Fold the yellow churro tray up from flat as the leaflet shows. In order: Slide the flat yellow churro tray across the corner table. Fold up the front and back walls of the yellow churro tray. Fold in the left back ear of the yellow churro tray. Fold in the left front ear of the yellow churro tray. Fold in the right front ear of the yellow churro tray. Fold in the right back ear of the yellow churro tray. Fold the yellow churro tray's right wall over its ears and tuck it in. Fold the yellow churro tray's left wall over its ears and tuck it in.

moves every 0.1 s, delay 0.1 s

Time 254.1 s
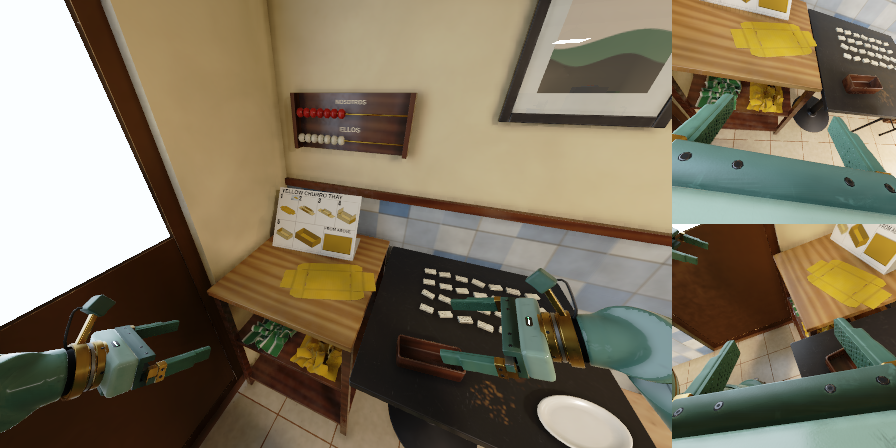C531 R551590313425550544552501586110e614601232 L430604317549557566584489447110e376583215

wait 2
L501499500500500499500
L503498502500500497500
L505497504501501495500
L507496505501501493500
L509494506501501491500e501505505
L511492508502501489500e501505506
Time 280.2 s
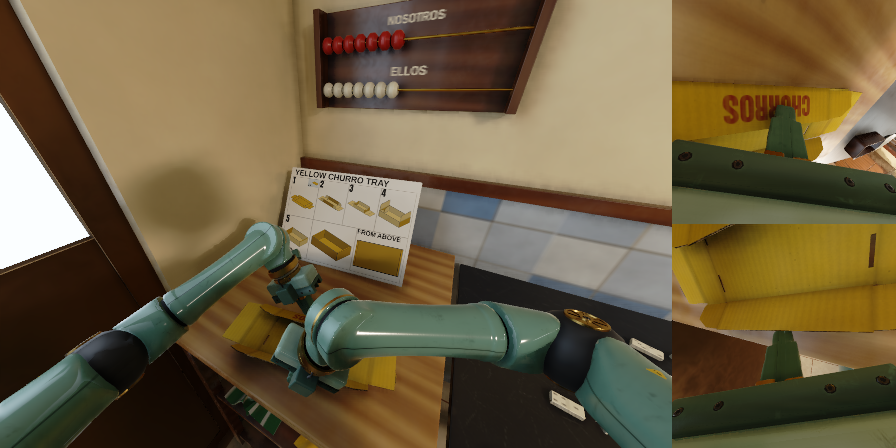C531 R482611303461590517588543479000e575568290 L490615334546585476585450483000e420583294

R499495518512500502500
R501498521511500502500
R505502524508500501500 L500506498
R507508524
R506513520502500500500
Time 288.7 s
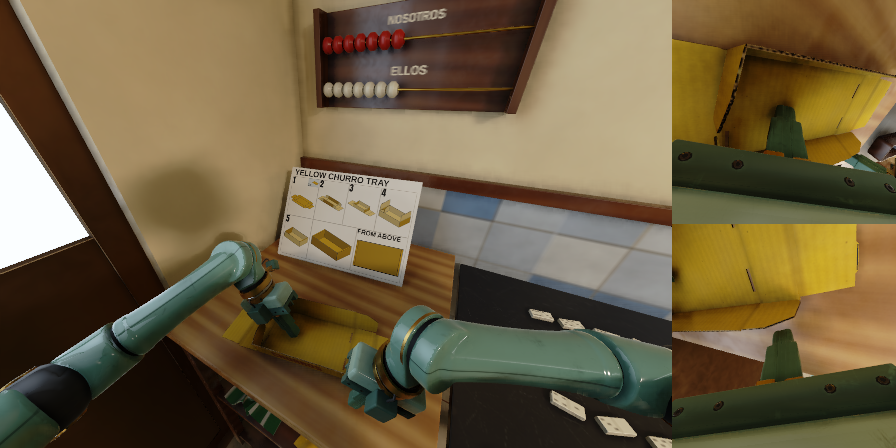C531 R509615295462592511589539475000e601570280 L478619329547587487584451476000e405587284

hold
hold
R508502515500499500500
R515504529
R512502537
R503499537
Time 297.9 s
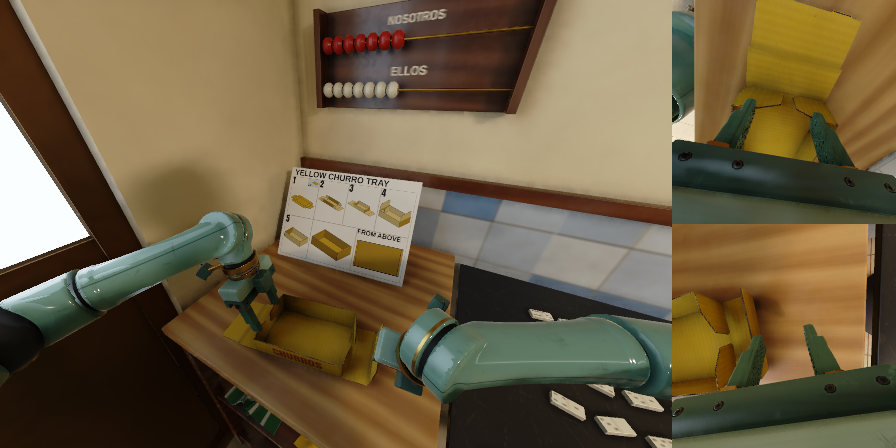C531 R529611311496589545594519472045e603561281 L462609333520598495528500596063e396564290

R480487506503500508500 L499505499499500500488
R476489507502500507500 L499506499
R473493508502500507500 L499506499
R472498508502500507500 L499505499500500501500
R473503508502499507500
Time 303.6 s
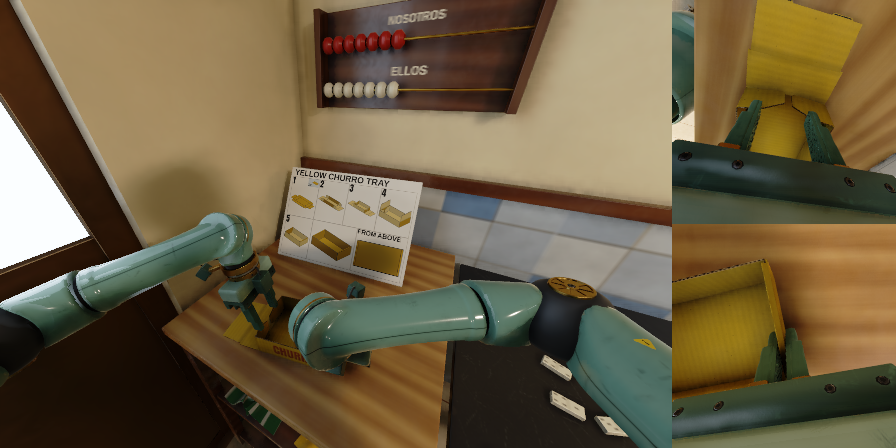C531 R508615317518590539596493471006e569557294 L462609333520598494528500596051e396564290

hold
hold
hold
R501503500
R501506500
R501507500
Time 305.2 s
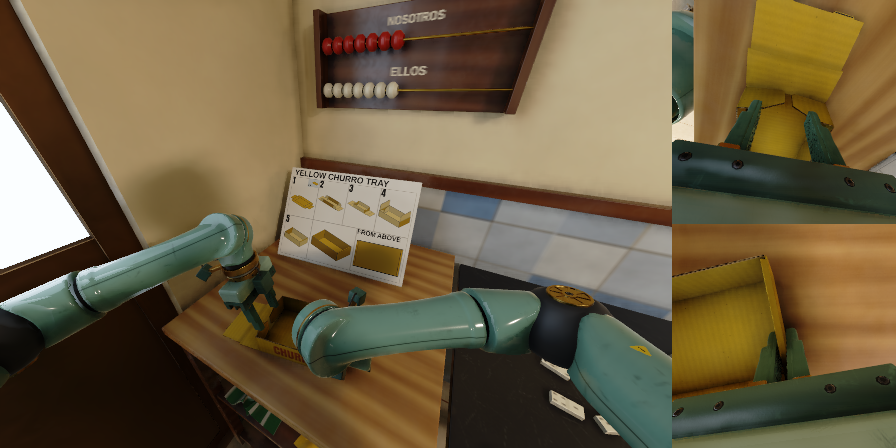C530 R508618317517590540596494472008e570560294 L463609333520598495528499596050e397565290

L511486498499499501495
R499503500500500502500 L521482503495496503500
R499500500501501505500 L534484508491493505500
R499497498502501503505 L543489510489491506500
R499495497503500500500 L545492509489490507500
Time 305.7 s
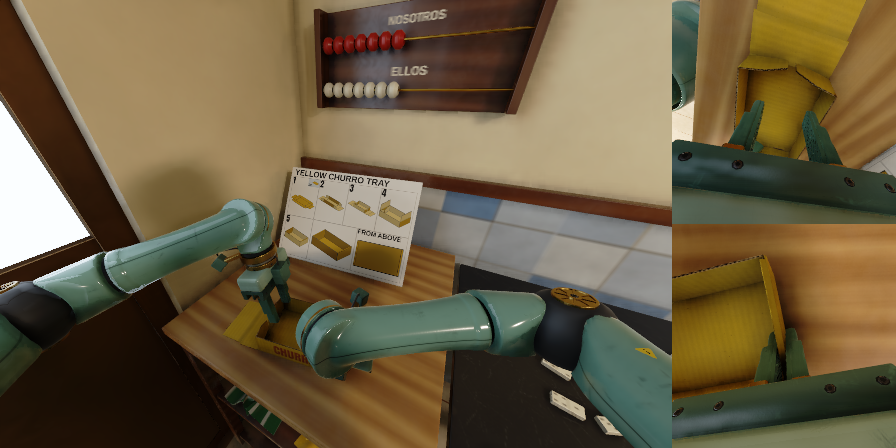C531 R508618317513590541596499472006e572561293 L473603334517598489523507597046e406559297

R499495497503500499496 L545496508489490507500
R500498498 L545500508489490507500
R500500499500500500497 L546504506489490507500
L544507502490491507500
R500499500500500500503 L542512494490491507500
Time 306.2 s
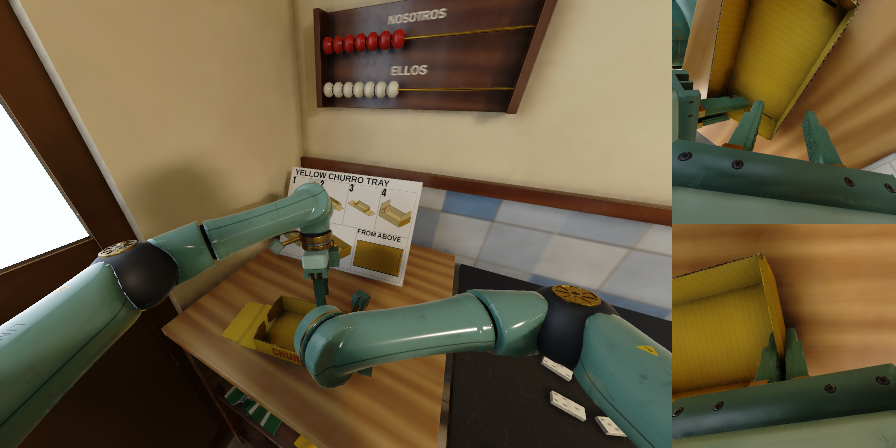C531 R507617316513589543596500471006e571560293 L496602338508595470503530595046e438552306

L536517488490491506500
L522513490494494503500
R499500499500500500497
hold
L499500500500500500500
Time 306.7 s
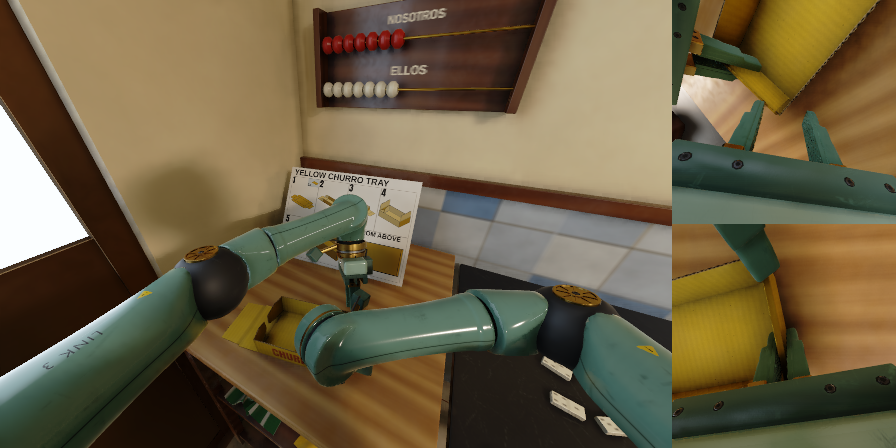C531 R507617316513589543596500471007e571560293 L511607335504591458489542590046e460553304

R501500499500500500503
hold
hold
R499499500500500500497
hold
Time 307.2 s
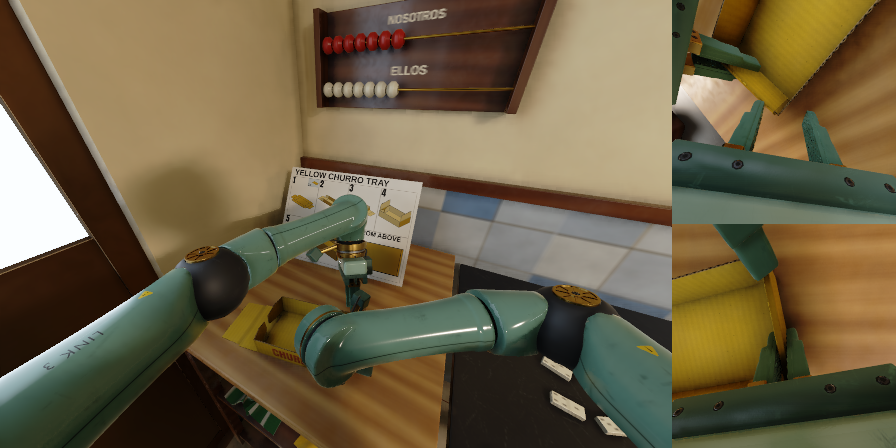C531 R507617316513589543596500471008e572560293 L511608335504591458489542590046e461553304

R500500500500500500503
hold
L501502498
R500501499 L501505497
L501507497
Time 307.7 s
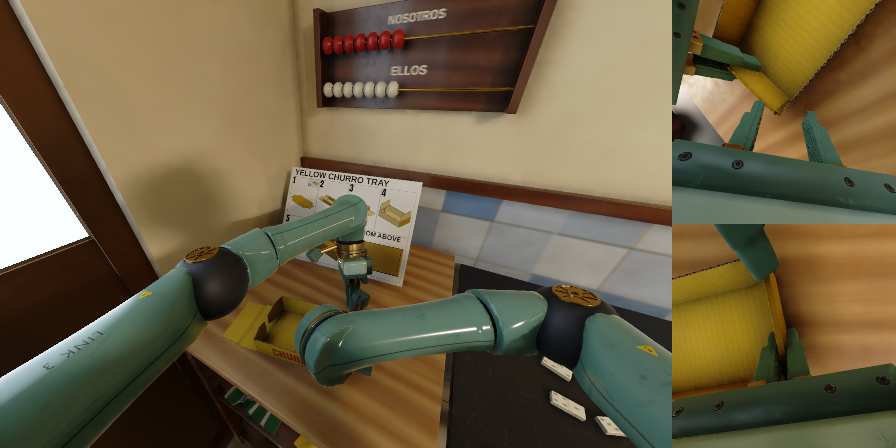C531 R507617316513589543596500471008e571560293 L511608335504591458489542590046e461553304

R500501499 L500506499
L500505499
L499505500
L499506500
L499507500
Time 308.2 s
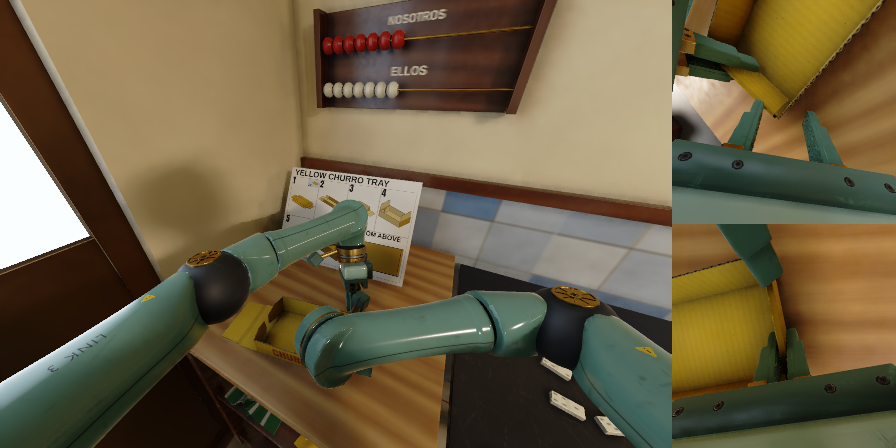C531 R507618316513589543596500471008e572560293 L511610335504591458489542590047e461555304

hold
hold
R500500500500500500503
R500500500500500500503
R501500500500500500495
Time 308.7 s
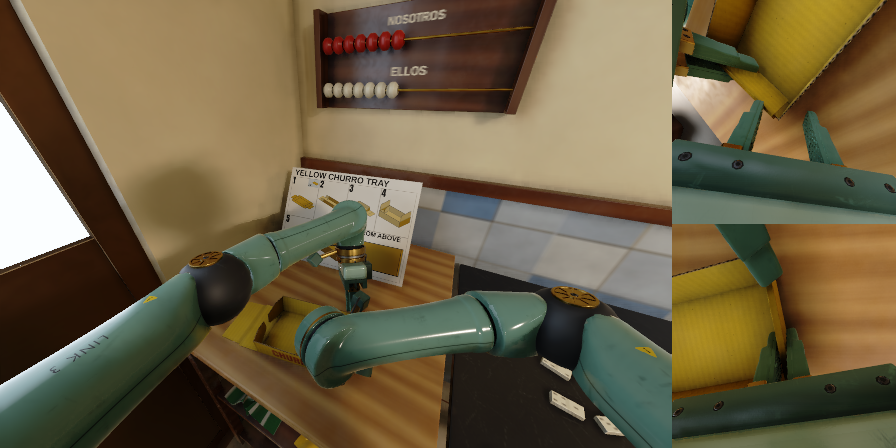C531 R507618316513589543596500471011e572560293 L511611335505590457489543590047e461555304

hold
hold
hold
R500500500500500500497 L499497501
L497488502503501500525
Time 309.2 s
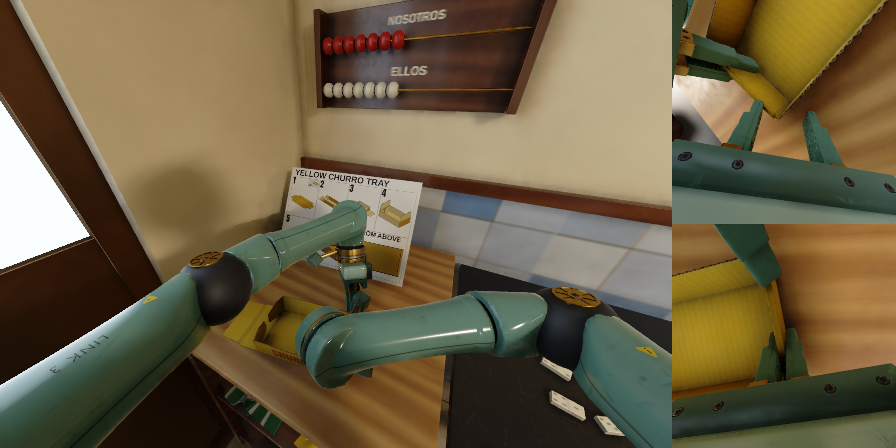C531 R507618316513589543596500471006e572560293 L511611335504590457489543589047e461555304

L484480509506504497500
R500500500500500500506 L469479513509507495500
L456484508511509493500
L452490499512510493500
L450495493511511493500
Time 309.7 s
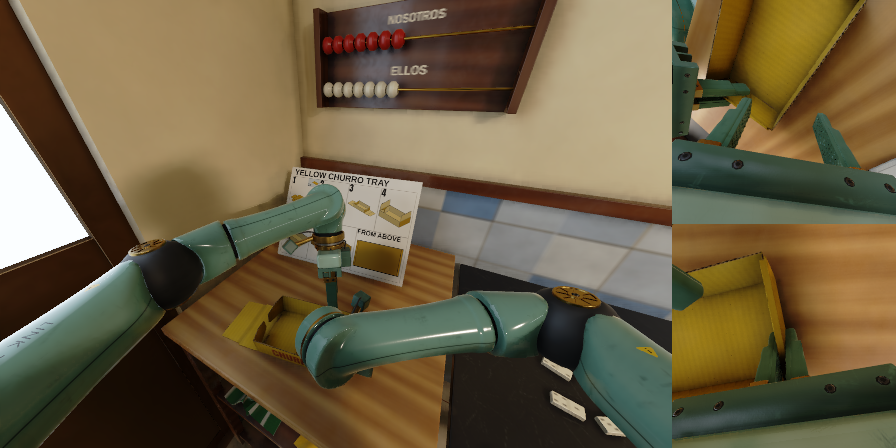C531 R507617316513589543596500471006e572560293 L497603338507595470502530595072e443552306

R500500499500500500514 L451498491511510493500
L452502490510510493500
R500500500500500500490 L452505490510510493500
R500500500500500500490 L453513492510511493500
R500500500500500499495 L457518495510510494500
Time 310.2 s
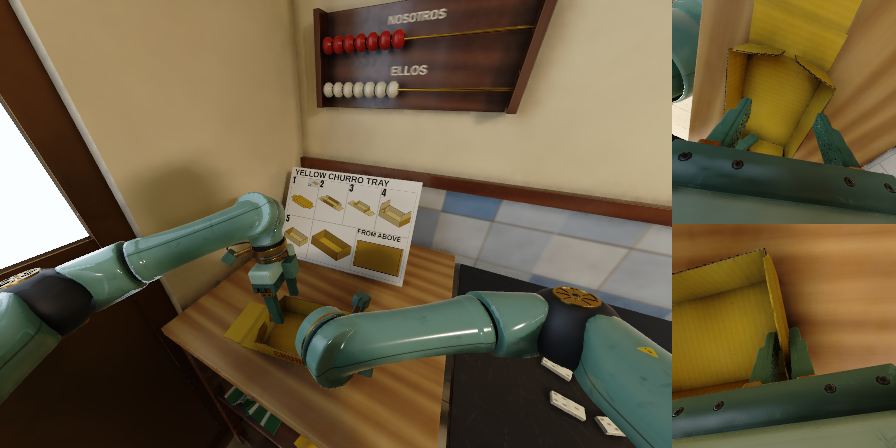C531 R507618316513589543596500471011e572560293 L472603334516598488522508597072e409558299

L474516498506506496500e476518480
R500499499 L491510499502502499488e492512491
L500507499
R500499500500500500497 L501506499500500501486
R500500500 L500506499
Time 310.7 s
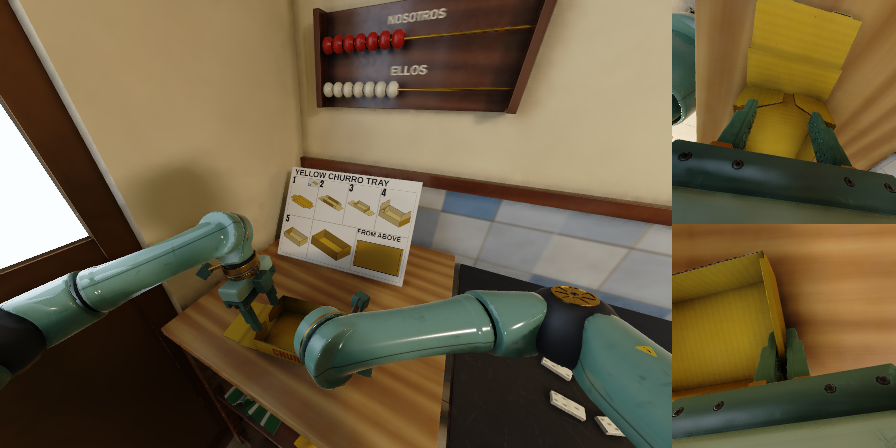C531 R507617316514589543596499471006e571560293 L462609333520598494530500596052e397565290

R500500500500500500503 L500506499499500500500
L500506499
L500506499
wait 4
L500506499499500501493
hold
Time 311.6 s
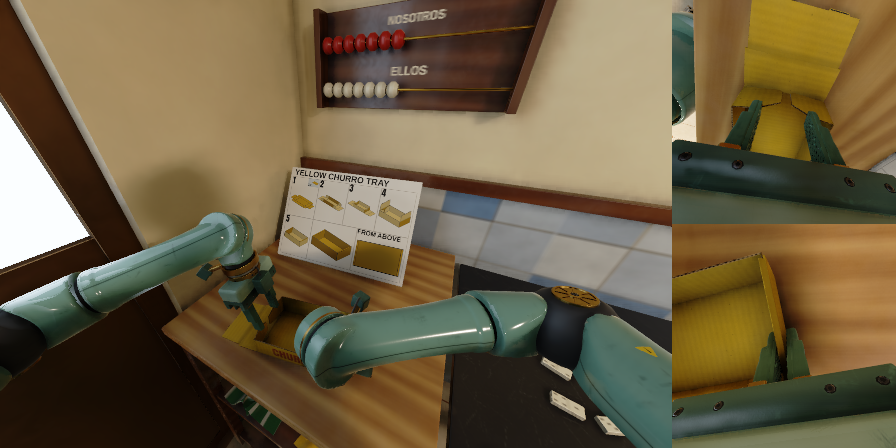C531 R507617316514589543596499471008e571560293 L463609333521598494530499595050e397565290

hold
hold
R500500500
R500500500500500499500
R500501500499500498503
R500501500499500497503
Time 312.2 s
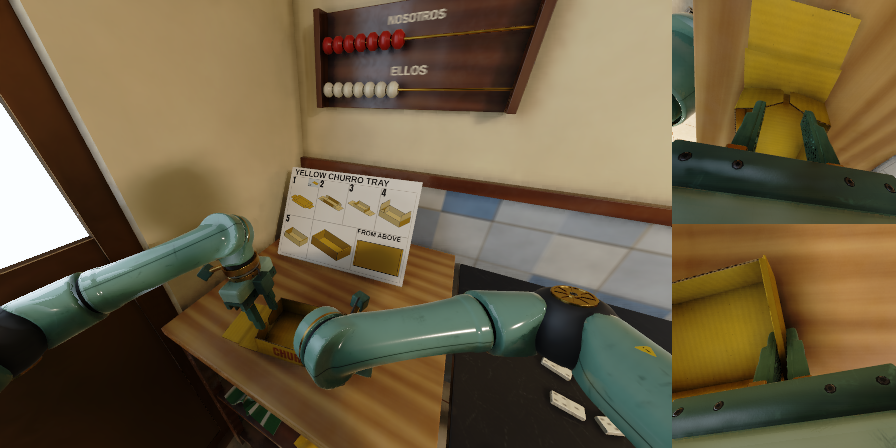C531 R507617316514589543596499471009e571560293 L463610333520598494530500595042e397565290

R500500500499500497495 L502498499
L504489498
R501500500500500499500 L515482500498497501500
L531482504494494504500
L543487507490491507500
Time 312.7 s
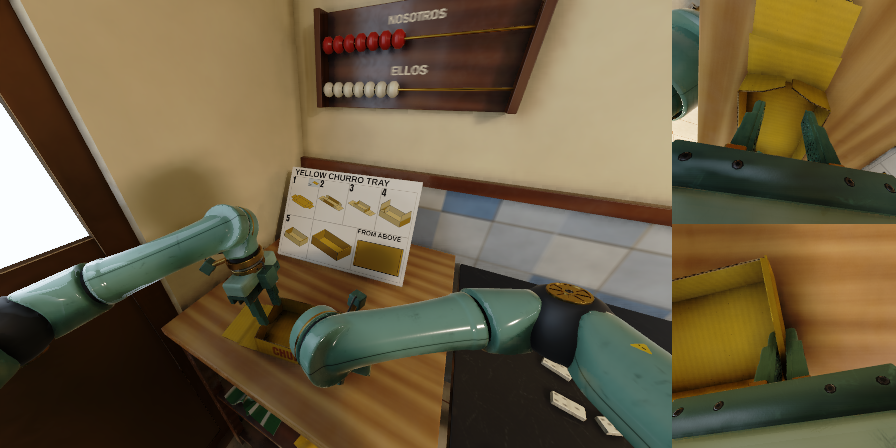C531 R507617316516589543596496472007e570559294 L467605333519598492527502596043e399563292

L547491508488490508500
L547494508488490507500
L547498507489490507500
L548501506490490507500
L548504504490490507500
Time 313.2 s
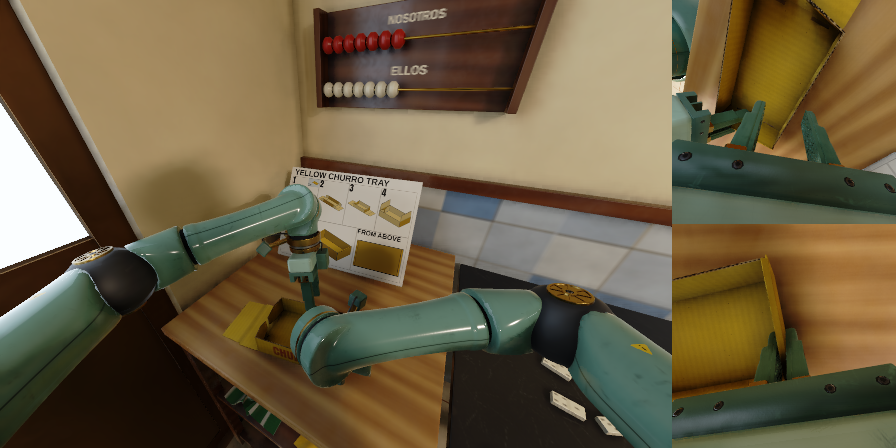C531 R507618316516589543596496472007e570559293 L491602337509596474508526596043e427554305

L546509498489489506500
L542516489489489506500
L530516486492492505500
L514509492
L503502498500499501500
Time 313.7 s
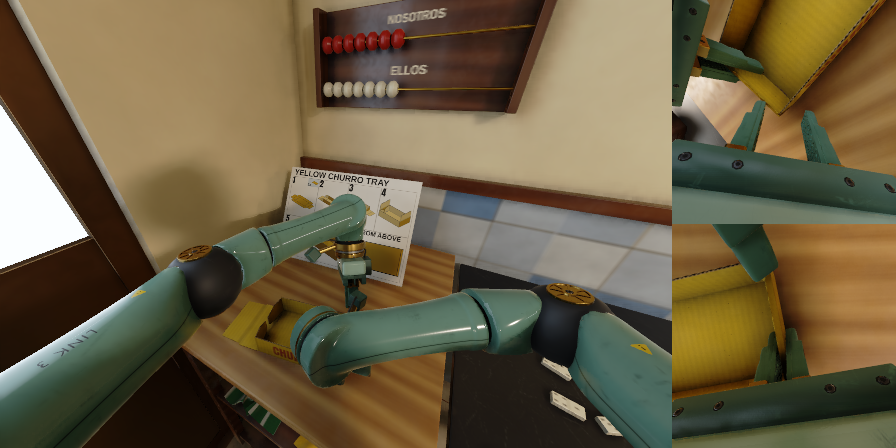C531 R507618316516589543596496472007e570559293 L511607334504591458489542590043e458553304

hold
L500500500
hold
L499502500
L498505500
L498506500
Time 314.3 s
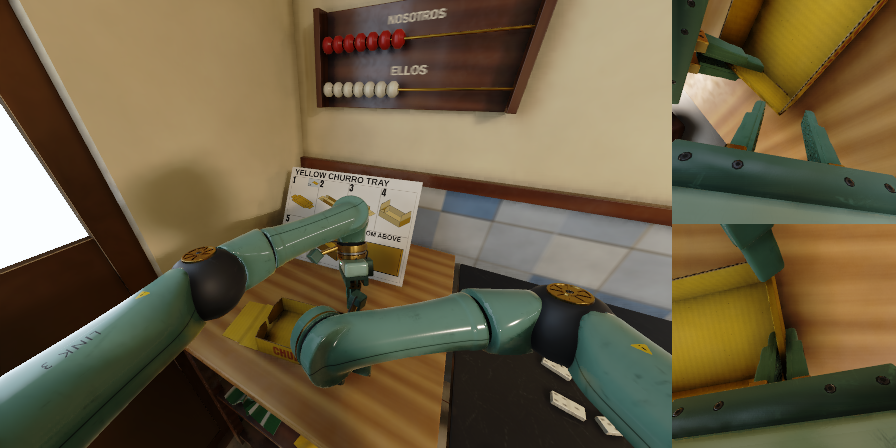C531 R507618316516589543596496472007e570559293 L511608334504591459489542590043e459554304

R500501499500500500500e500504499 L499506500
Re501505499 L499505499
R500500500500500501500 L499506499500500500500
R500501500500500501500 L499507500
R500501500501500501500 L499508500
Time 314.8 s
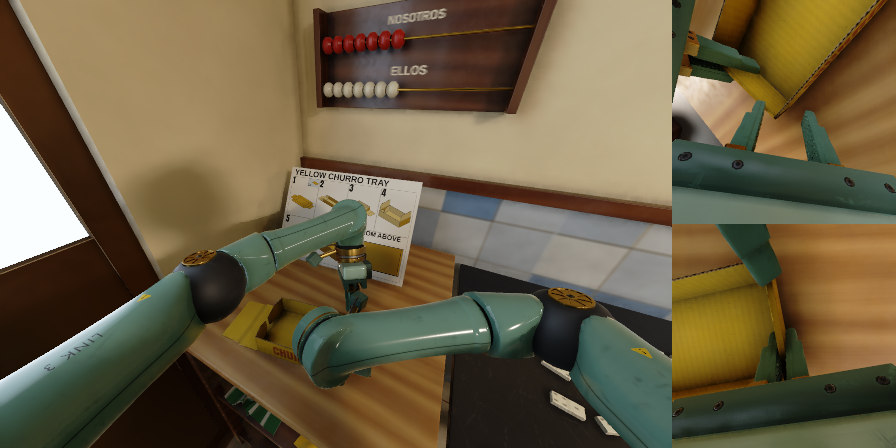C531 R507618316515589543596498472006e571561293 L510610334504591458489542590044e459555304

L499508499
R500501500500500500500 L499508499
hold
hold
R499500500500500500508 L499502500
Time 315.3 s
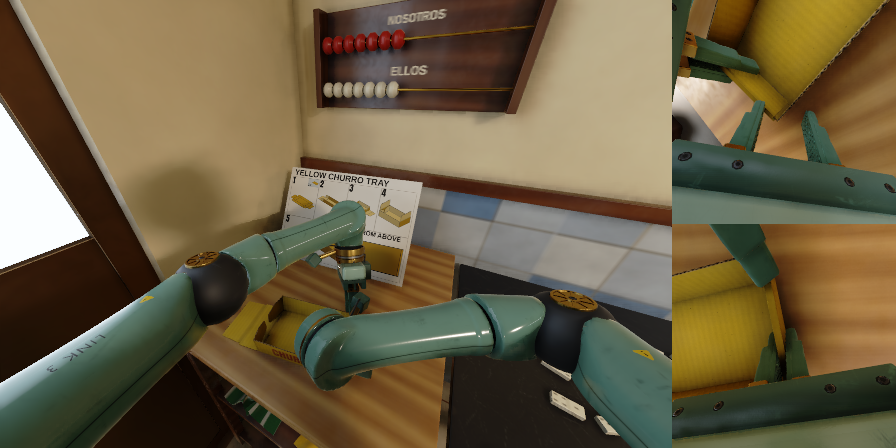C531 R507618316514589544596500471007e571562293 L510611334505590457489543590044e460555304

R498501500 L499497500
R497501501 L498490501
L498486502
L498489502
R499502500
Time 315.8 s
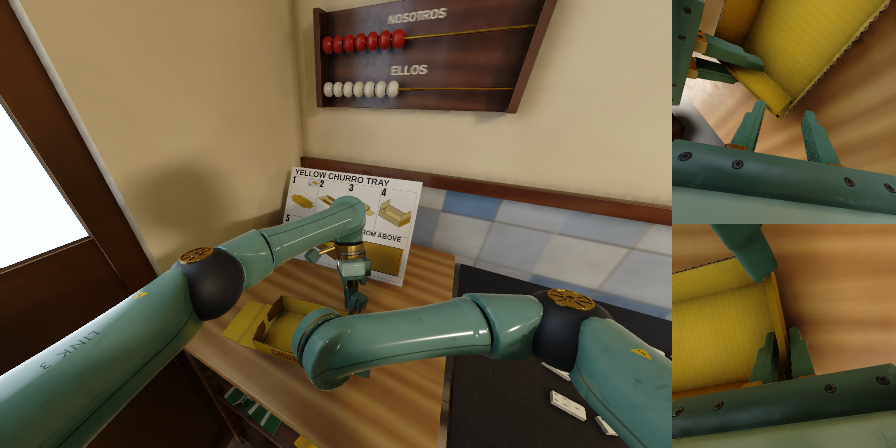C531 R507618316514589544596499471014e571561293 L510607335504591458489542590043e459553304

hold
hold
R500500499 L484493507504504497527
R501498499499500500496 L467487513509508494500
R501498499 L455487509512510493500
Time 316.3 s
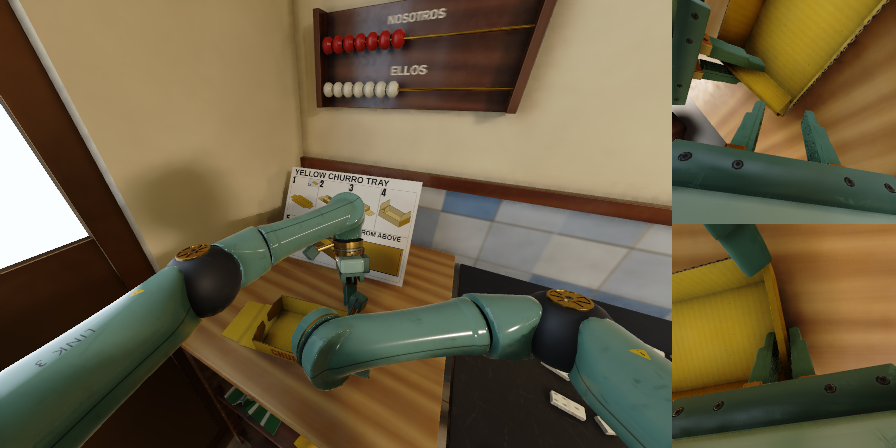C531 R506618316514589544596500471015e570561293 L507606336504592460491540591043e455553305

R502498499500500499500 L453491498512510493500
R502499499500500499497 L453495492511510493500
L452498490510510493500
R500500500500500499503 L452503489510510493500
L453506489510510493500
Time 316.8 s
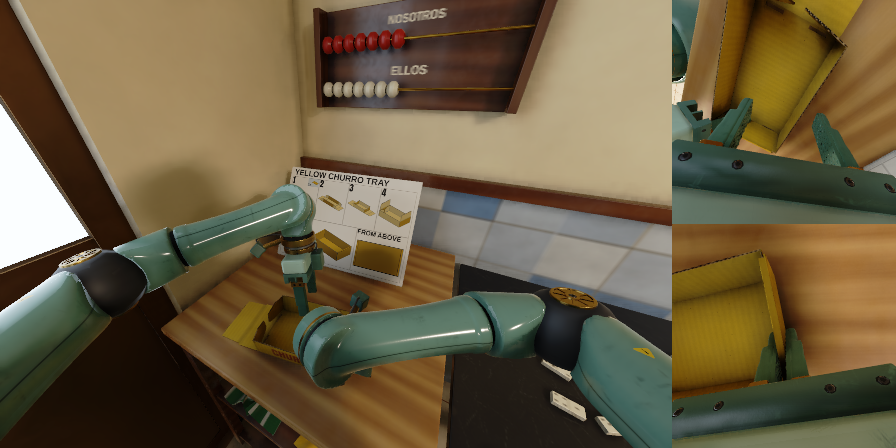C531 R507617316514589543596499471006e571561293 L483601336511597479512519597070e420555303

L455512492511510493500
L460517495510510494500
L475516497506506496500
L491511499502502499488
L499507500
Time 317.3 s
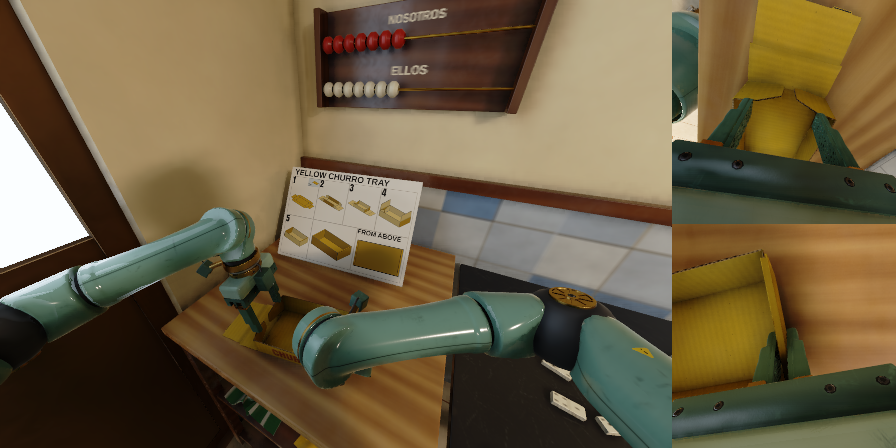C531 R507617316515589543596498471009e571561293 L463608332520598494529500596070e397564290

L501506499499500500486
L500506498499500500500
L500504499
R500500499499500499500 L500504499
R500500499499500497497
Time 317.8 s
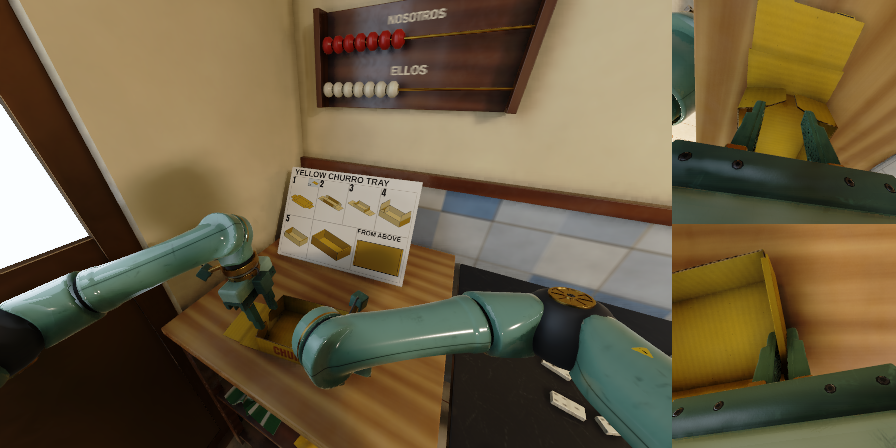C531 R507618316515589543596498471009e571561293 L462609333521598494529500596043e396565290

R500500500499500497500
R500500500499500497500 L501503498
L503494498
L508485497
L523481501495497501500
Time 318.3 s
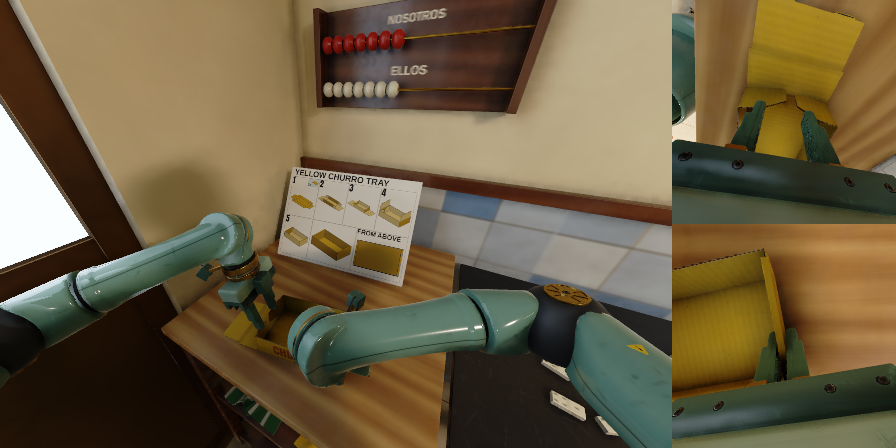C531 R507617316518589542596495471007e569560293 L463609332520598494529500596044e397564290

L537484506489493502500
L546489509487491502500
L547493509487491502500
L547496508487491502500
L548500507487491502500
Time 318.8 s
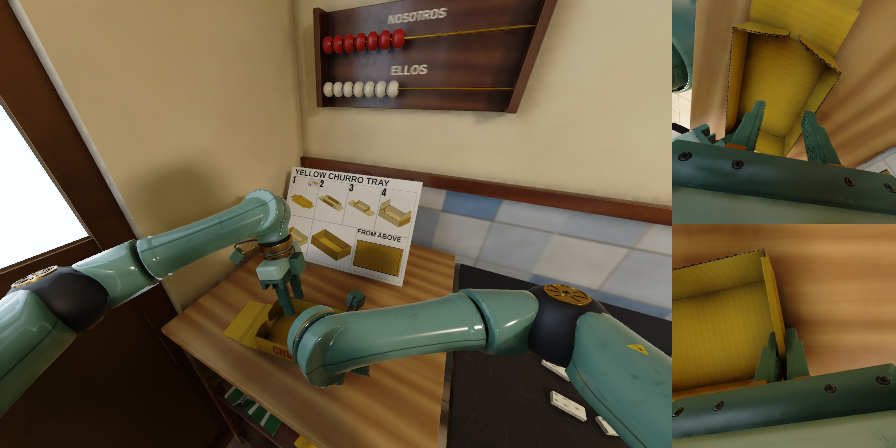C531 R507617316517589542596495471007e569560293 L481602335519596479519517597044e415558301

L548504505487491502500
L546507502488492502500
L543513494488492502500
L537517487489492501500
L522513489493494501500
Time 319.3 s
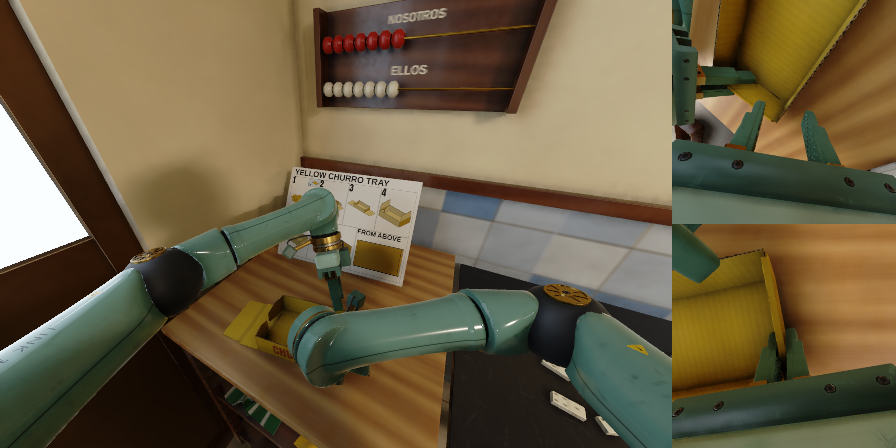C531 R507617316517589542596495471007e569560293 L505605337519589459503541591044e445555306

L508505495
hold
hold
hold
hold
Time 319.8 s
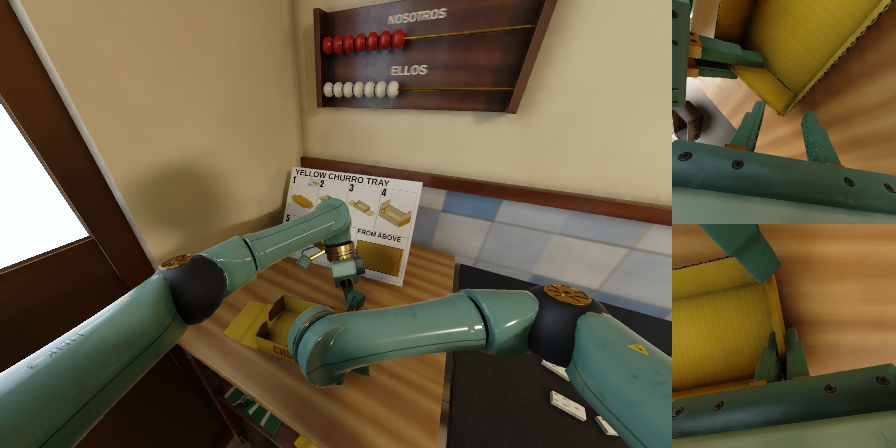C531 R507617316517589542596495471007e569560293 L511608334521587455498546589044e451557305

hold
L499500500
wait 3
L502499498500500500479
L503498497
L502499494
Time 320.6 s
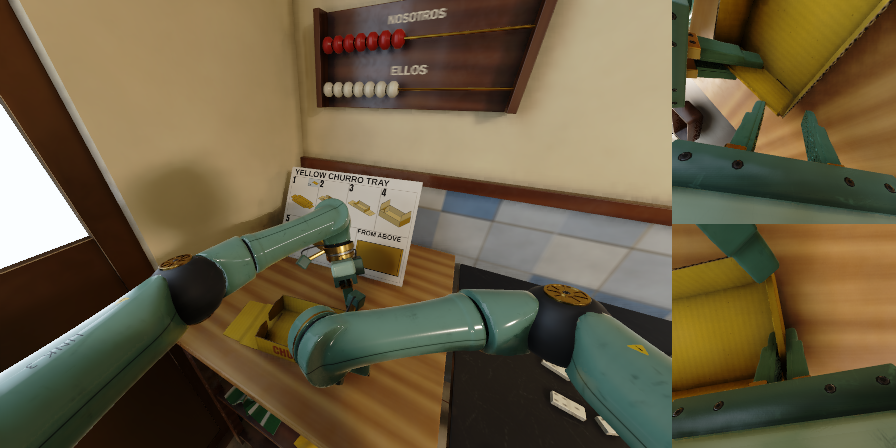C531 R507617316517589542596495471007e569560293 L511608334521587455498546589033e451557305

L499501492
L498504493
L498506495
L499507497499500500500
R502500502 L499507497
